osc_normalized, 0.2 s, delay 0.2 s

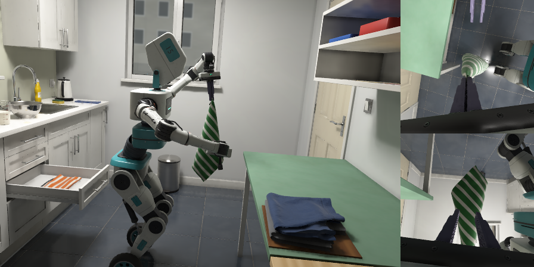R 450 -158 881, -11 94 -32, -99 -8 11, 40. L 400 101 1161, 17 -5 -98, -92 -36 -14, 2. Base. Camera 434 -1923 1353, -4 98 -20, 100 6 7

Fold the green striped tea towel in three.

[-0.008, 0.016, 0.047, 0.013, 0.196, -0.072, 0.38, 0.010, -0.002, -0.006, 0.004, 0.000, 0.180, 0.94, 0.000, 0.000, 0.000]
